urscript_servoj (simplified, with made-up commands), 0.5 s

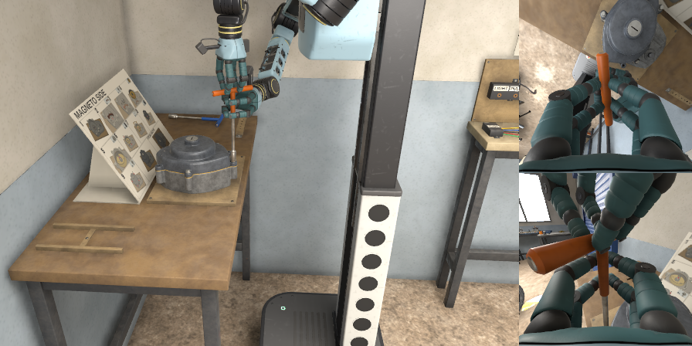R joints 26 54 -93 115 51 31 69, 304 10 1093, 40 92 3, 92 -40 -1, 0, tips 19 -8 130, 19 5 130, -19 7 130, -19 -6 130. L joints 127 5 -125 123 -68 47 36, 298 1 1147, 0 -1 -100, 48 -88 1, 7, tips 19 10 129, 19 -12 131, -19 -8 129, -19 14 131. Torso joints 923. Base. Camera 155 1162 1520, 5 -88 -47, -100 -6 0
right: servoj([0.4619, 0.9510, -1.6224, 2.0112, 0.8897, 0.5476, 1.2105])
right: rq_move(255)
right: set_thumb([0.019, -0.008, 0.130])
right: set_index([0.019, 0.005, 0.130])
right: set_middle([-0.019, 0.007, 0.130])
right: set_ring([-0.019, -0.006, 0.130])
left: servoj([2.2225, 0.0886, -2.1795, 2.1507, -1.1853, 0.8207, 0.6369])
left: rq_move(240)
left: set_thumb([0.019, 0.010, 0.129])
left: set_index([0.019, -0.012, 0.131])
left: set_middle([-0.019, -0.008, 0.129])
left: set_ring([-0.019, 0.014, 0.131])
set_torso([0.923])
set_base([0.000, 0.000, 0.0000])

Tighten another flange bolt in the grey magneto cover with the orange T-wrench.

right: servoj([0.4632, 0.9505, -1.6223, 2.0104, 0.8899, 0.5472, 1.2120])
right: set_thumb([0.019, 0.002, 0.125])
right: set_index([0.019, -0.010, 0.122])
right: set_middle([-0.019, -0.008, 0.122])
right: set_ring([-0.019, 0.010, 0.122])
left: servoj([2.2445, 0.0743, -2.1925, 2.1528, -1.1623, 0.8001, 0.7986])
left: rq_move(255)
left: set_thumb([0.019, -0.009, 0.120])
left: set_index([0.019, 0.024, 0.105])
left: set_middle([-0.018, 0.019, 0.111])
left: set_ring([-0.019, -0.024, 0.105])
set_base([0.000, 0.000, -0.0002])
